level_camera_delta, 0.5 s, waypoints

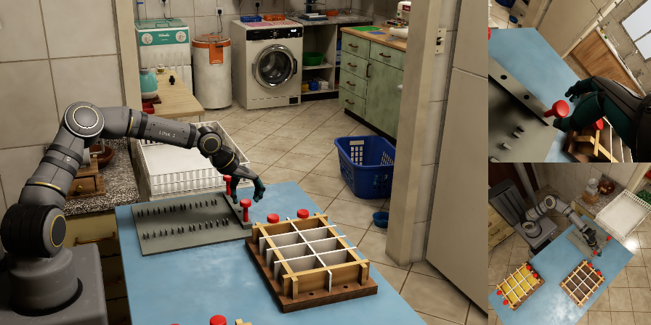R -6 657 1298, -1 100 0, 96 1 29, 45, tips 12 11 104, 20 68 105, 6 68 105. Base. Camera 752, -1 39 92, 100 2 0

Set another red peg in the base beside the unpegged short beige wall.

R500507500500500500493t500505500i500496500m500496500 B500500500
